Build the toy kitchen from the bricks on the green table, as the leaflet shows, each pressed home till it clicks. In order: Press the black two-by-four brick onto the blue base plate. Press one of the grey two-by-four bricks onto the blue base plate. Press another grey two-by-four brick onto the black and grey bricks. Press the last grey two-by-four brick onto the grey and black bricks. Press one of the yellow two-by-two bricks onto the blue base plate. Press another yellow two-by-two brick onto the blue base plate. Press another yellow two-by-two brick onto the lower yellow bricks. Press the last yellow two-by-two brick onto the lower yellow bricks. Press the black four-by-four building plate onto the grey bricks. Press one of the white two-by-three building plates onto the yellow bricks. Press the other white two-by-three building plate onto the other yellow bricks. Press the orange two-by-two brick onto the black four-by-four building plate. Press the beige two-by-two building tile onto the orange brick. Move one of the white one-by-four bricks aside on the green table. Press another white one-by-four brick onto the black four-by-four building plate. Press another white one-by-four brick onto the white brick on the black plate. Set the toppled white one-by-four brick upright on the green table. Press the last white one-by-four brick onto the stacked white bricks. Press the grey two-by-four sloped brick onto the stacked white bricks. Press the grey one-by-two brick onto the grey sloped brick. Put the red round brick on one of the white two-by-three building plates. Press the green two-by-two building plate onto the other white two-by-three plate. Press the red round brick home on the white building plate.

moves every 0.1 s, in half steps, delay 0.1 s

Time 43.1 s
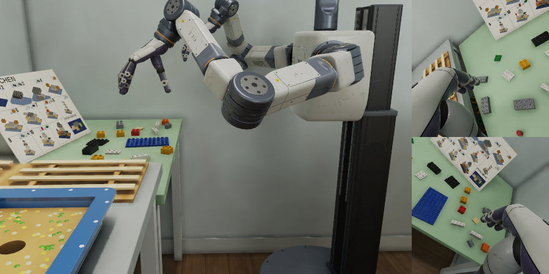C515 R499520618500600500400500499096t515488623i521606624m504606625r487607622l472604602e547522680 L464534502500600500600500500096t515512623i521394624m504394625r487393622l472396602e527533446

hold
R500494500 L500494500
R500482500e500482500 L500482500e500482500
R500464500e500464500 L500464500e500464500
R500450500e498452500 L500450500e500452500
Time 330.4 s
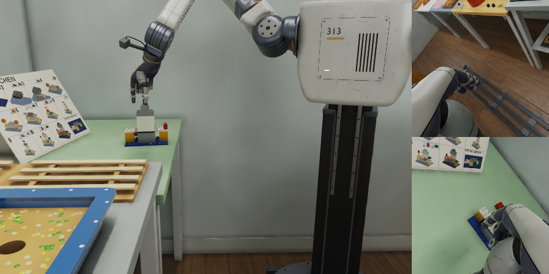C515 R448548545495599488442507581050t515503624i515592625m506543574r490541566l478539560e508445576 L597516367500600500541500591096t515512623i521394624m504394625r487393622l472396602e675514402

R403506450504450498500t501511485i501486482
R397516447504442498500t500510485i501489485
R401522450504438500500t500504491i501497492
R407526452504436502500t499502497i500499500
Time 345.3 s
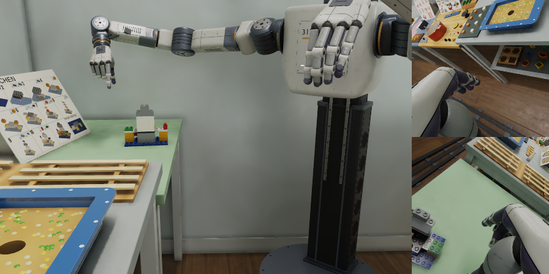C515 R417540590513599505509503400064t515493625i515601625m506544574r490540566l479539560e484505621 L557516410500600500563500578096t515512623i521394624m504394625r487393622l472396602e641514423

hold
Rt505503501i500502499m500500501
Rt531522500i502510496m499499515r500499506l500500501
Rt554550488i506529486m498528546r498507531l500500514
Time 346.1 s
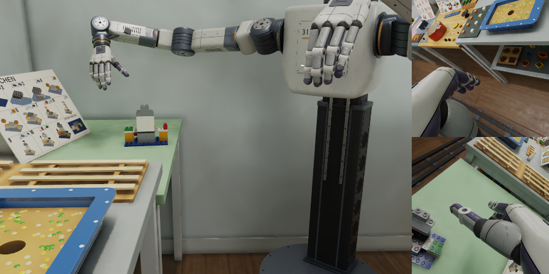C515 R417540590513599505509504400033t572591581i525637604m504640614r480623615l462596603e484505621 L557516410500600500563500578096t515512623i521394624m504394625r487393622l472396602e641514423

Rt485512495i501501499m501506495l496518490
Rt495497506i502498502m500480511r503493506l498503497
Rt494489513i502486511m500424514r504446518l502482510
Rt486483516i502478515m501398476r507406492l513440506
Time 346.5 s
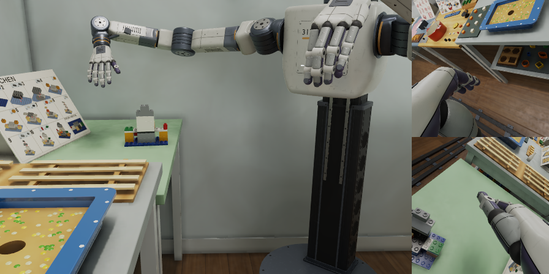C515 R417540590513599505509504400013t556598582i528633608m504618623r483622615l459612595e484505621 L557516410500600500563500578096t515512623i521394624m504394625r487393622l472396602e641514423

Rt479482513i502481512m501422442r507414451l519424474
Rt482487506i501490505r504455443l514444456
Rt489493502i501498500l508481461
Rt497497500i500500499m500501493l503499484
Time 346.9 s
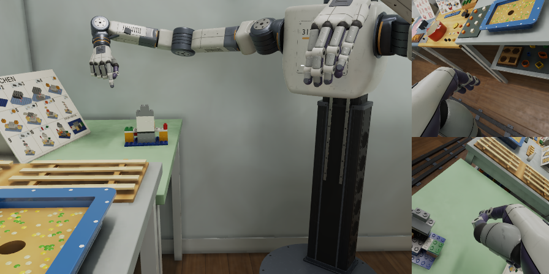C515 R417540590513599505509504400000t534580594i529610623m505540566r490537565l477536562e484505621 L557516410500600500563500578096t515512623i521394624m504394625r487393622l472396602e641514423

Rt499498501i500500499r500501494l501501494
R510492505500502500500t500498500i500502498l501501496
R525478510500502502500r500500498l500500498
R547476517500500504500i501504498r500500499l500500498
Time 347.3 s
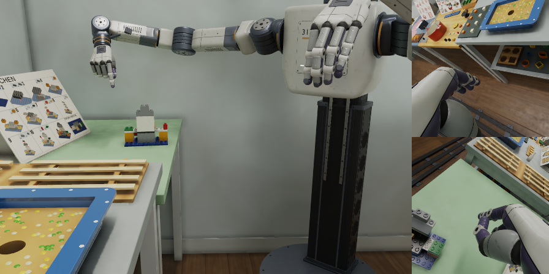C515 R420538591512599505508504400000t533578594i528607624m505541564r490537560l478537555e486502625 L556516410500600500563500578096t515512623i521394624m504394625r487393622l472396602e641514423

R569488520498500504500l500501499e571390579
R583504523498502504500l500501499e584390573
R594522528496506506500e594408570
R600538530496506506500
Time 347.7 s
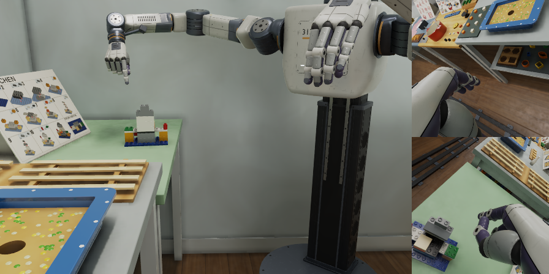C515 R434538595509600504507504400000t533578594i529607624m505541564r490537559l478538554e501482640 L557516410500600500563500578096t515512623i521394624m504394625r487393622l472396602e641514423

R604554533496506506500e597456558
R598564530496504508500e591484554
R587576526496504508500
R575588523496504508500
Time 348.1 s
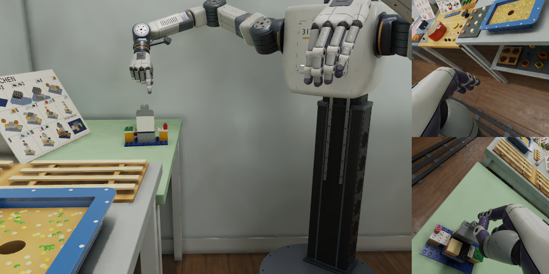C515 R453551601504600502503502400000t533578594i529607624m505541564r490537559l478538554e519476650 L557516410500600500563500578096t515512623i521394624m504394625r487393622l472396602e641514423

R555596517498504506500
R537598510498502504500e517534517
R520584505e503540512
R508564502500500502500
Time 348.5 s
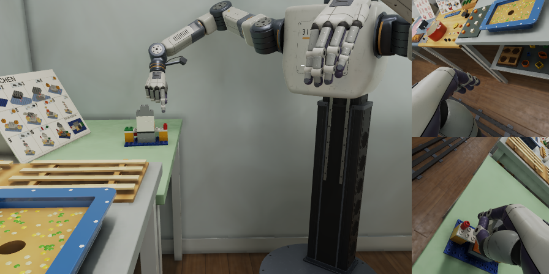C515 R462569603501600500501500400000t533578594i529607624m505541564r490537559l478538554e523482654 L557516410500600500563500578096t515512623i521394624m504394625r487393622l472396602e641515423

R502536502
hold
hold
R500500500
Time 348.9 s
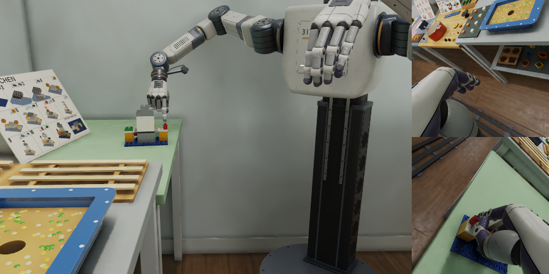C515 R462574604500600500501500400000t533578594i529607624m505541564r490537559l478538554e522484654 L557516410500600500563500578096t515512623i521394624m504394625r487393622l472396602e641514423

hold
R500502500
R498502496
R498504496
R498506498
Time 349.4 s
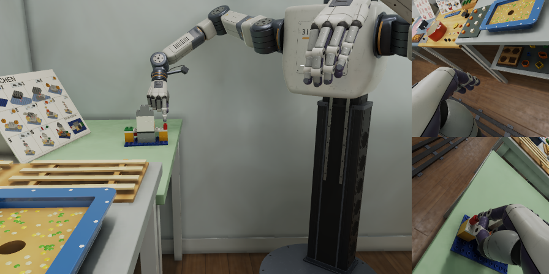C515 R462574603500600500501500400000t533578594i529607624m505541564r490537559l478538554e521484654 L557516410500600500563500578096t515512623i521394624m504394625r487393622l472396602e641514423

R500506500
hold
hold
hold
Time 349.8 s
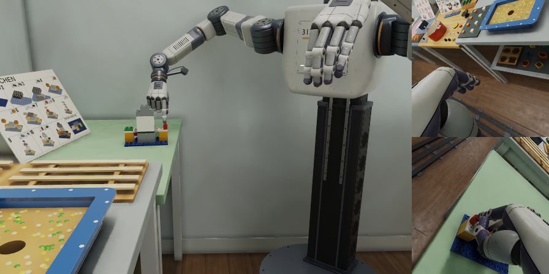C515 R462575603500600500501500400000t533578594i529607624m505541564r490537559l478538554e521484654 L557516410500600500563500578096t515512623i521394624m504394625r487393622l472396602e641514423

R500502500
R500506500
R500508500i500503498
R500510500i500503498
R500510500i500504497
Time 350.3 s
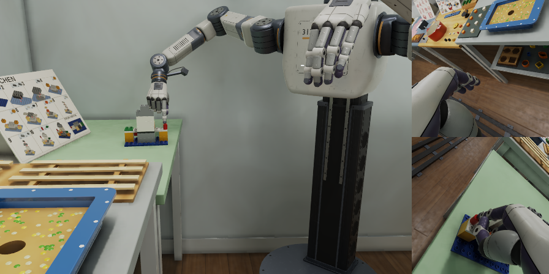C515 R462576603500600500501500400000t533578594i528607624m505541564r490537559l478538554e521485654 L557516410500600500563500578096t515512623i521394624m504394625r487393622l472396602e641514423

Ri501504497
R500510500i501504496
hold
R500510498i501503496
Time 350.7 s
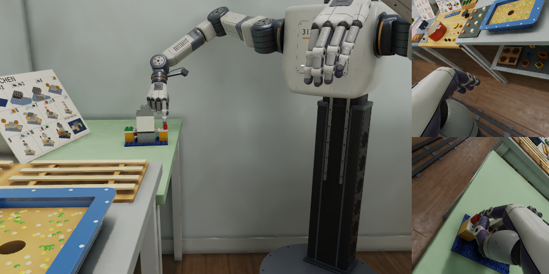C515 R462576603500600499501499400000t533578594i528610621m505541564r490537559l478538554e521485654 L557516410500600500563500578096t515512623i521394624m504394625r487393622l472396602e641514423

Ri501503496
Ri501502497
hold
hold
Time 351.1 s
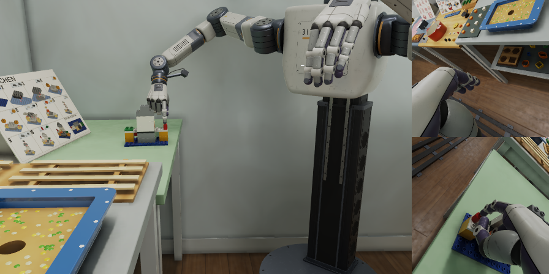C515 R462577603500600500501500400000t533578594i529612617m505541564r490537559l478538554e520485654 L557516410500600500563500578096t515512623i521394624m504394625r487393622l472396602e641514423

R500496498500500500500i501500501
R500492496
R498490494i500499502
R500484494i499497503
R500466498i499496503
